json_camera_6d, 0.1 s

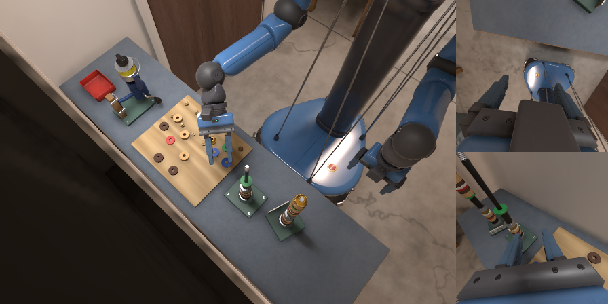R -21 18 804, 12 97 20, -99 12 1, 42. L 384 67 787, 5 39 92, -72 -63 30, 94. Base. Camera 892, -5 -39 -92
{"right": {"position": [-0.021, 0.018, 0.804], "rotation": [0.010, 0.202, -0.979, -0.993, 0.116, 0.013], "gripper": 0.042}, "left": {"position": [0.384, 0.067, 0.787], "rotation": [-0.695, 0.673, -0.253, -0.717, -0.627, 0.303], "gripper": 0.094}, "base": [0.000, 0.000, 0.000]}

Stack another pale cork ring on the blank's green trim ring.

{"right": {"position": [-0.062, 0.011, 0.836], "rotation": [0.015, 0.244, -0.970, -0.993, 0.116, 0.014], "gripper": 0.042}, "left": {"position": [0.384, 0.067, 0.787], "rotation": [-0.695, 0.673, -0.253, -0.717, -0.627, 0.304], "gripper": 0.094}, "base": [0.000, 0.000, 0.000]}
